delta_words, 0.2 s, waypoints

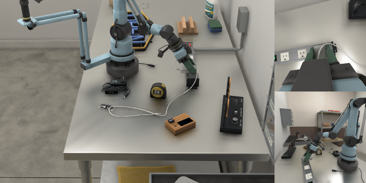R 232 983 1685, 55 83 -2, -3 0 -100, 40. Camera 1053, -1 55 84, 100 2 0

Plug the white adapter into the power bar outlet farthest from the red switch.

R open 24
